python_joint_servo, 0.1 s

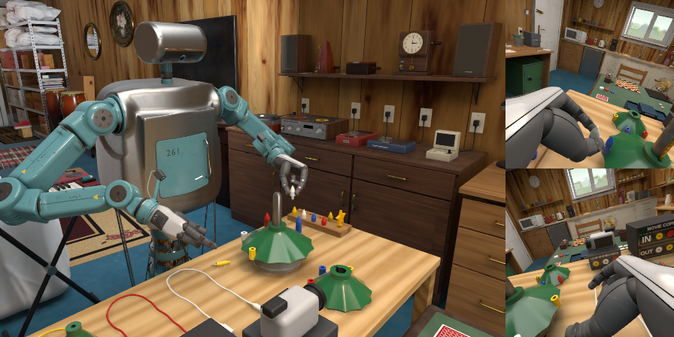R joints 12 58 -25 130 23 -40 101, 477 -186 931, 31 76 -57, 93 -37 0, 44, tips 15 6 125, 15 87 126, 6 44 74. L joints 32 44 -44 136 5 -70 118, 494 124 969, 45 -68 -57, -83 -56 0, 3, tips 15 -33 124, 16 -58 126, 6 -44 63. Torso joints 286. Base. Camera 1116 -676 1345, -67 68 -29, 72 70 -2
right.servo_j([0.212, 1.008, -0.441, 2.275, 0.396, -0.692, 1.768])
right.gripper.move(0.044)
right.move_thumb(0.015, 0.006, 0.125)
right.move_index(0.015, 0.087, 0.126)
right.move_middle(0.006, 0.044, 0.074)
left.servo_j([0.558, 0.776, -0.761, 2.375, 0.088, -1.219, 2.065])
left.gripper.move(0.003)
left.move_thumb(0.015, -0.033, 0.124)
left.move_index(0.016, -0.058, 0.126)
left.move_middle(0.006, -0.044, 0.063)
torso.move(0.286)
base.move(0.000, 0.000, 0.000)

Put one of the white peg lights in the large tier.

right.servo_j([0.212, 1.009, -0.441, 2.274, 0.396, -0.690, 1.768])
right.gripper.move(0.043)
right.move_middle(0.006, 0.044, 0.075)
left.servo_j([0.605, 0.602, -0.860, 2.353, -0.012, -1.338, 2.040])
left.gripper.move(0.000)
left.move_thumb(0.017, -0.046, 0.120)
left.move_index(0.018, -0.045, 0.121)
left.move_middle(0.006, -0.045, 0.063)
